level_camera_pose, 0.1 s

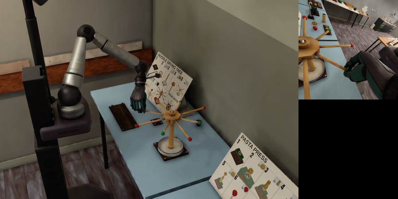R -36 1114 1583, 19 98 -8, -36 -1 -93, 7, tips 15 37 125, 22 57 127, 4 60 126, -11 50 118, -28 66 109. Base. Camera 2115, 0 55 83, 100 0 0
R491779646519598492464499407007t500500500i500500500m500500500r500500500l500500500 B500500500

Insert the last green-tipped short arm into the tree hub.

R492779645519598492464499407000t499515495i500495498m501491496
